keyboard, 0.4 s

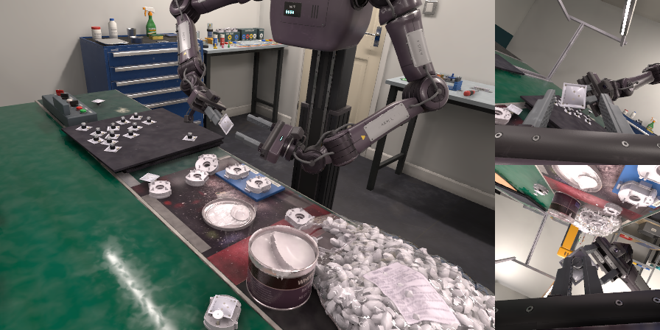R -61 364 990, 48 26 -84, 69 47 55, 13. L 14 356 941, -90 -26 34, 43 -47 77, 60. Base. Camera 557, 2 45 89, 100 -5 0

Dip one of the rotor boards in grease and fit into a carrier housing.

R> x7 L> a17 w10 k1 e1 j1
